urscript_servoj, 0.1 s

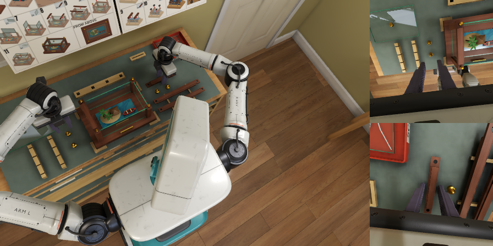R joints 90 39 -101 77 -88 80 124, 548 -251 32, 0 0 -100, -100 -7 0, 36. L joints 127 49 -112 109 -66 89 60, 414 226 217, 0 0 -100, 8 -100 0, 32. Torso joints 384. Base. Camera -20 146 1237, 24 -30 -92, -45 -87 17
servoj([1.5686, 0.6722, -1.7555, 1.3448, -1.5287, 1.3891, 2.1652]) # right
rq_move(183) # right
servoj([2.2115, 0.8537, -1.9539, 1.9053, -1.1485, 1.5525, 1.0442]) # left
rq_move(191) # left
set_torso([0.384])
set_base([0.000, 0.000, 0.0000])

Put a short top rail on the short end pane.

servoj([1.5698, 0.6697, -1.7567, 1.3429, -1.5295, 1.3915, 2.1661]) # right
rq_move(255) # right
set_base([0.000, 0.000, -0.0003])
